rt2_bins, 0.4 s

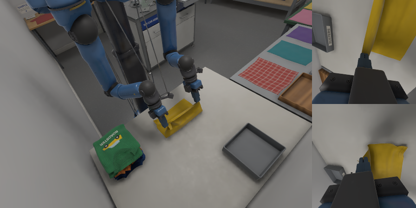R 408 -133 115, 38 0 -92, -92 0 -38, 2. L 411 102 115, 38 0 -92, -92 0 -38, 0. Base. Camera 760 -329 796, -56 28 -78, 61 77 -16

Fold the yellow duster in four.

0 93 129 119 129 110 128 255 93 129 119 127 109 128 255 128 128 128
